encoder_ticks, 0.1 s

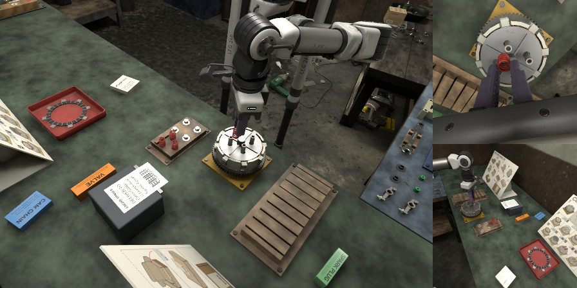R joints -60 106 75 100 70 101 18, 714 59 145, 0 -1 -100, -89 -47 1, 16. Torso joints 544. Base. Camera 1192 152 610, -64 -20 -74, -36 93 7
1364,3259,2899,3186,2848,3201,2255,16,544,0,0,2048

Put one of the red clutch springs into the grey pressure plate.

1347,3249,2908,3168,2867,3202,2295,0,544,0,0,2048
